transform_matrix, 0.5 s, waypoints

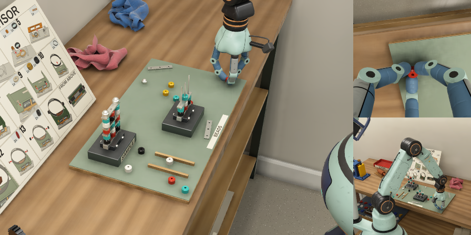R 362 -199 26, -1 0 -100, 60 80 0, 9, tips 0 -11 146, 10 6 145, -13 7 146. Base. Camera 112 955 815, 25 -74 -62, -94 -35 4
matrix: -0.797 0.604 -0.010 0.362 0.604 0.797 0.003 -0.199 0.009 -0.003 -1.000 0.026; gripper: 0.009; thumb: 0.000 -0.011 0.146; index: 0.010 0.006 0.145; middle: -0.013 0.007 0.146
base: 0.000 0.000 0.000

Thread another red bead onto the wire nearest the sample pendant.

matrix: -0.784 0.620 -0.010 0.367 0.620 0.784 0.003 -0.179 0.010 -0.004 -1.000 0.066; gripper: 0.000; thumb: 0.000 -0.004 0.142; index: 0.001 0.001 0.141; middle: -0.002 0.001 0.140
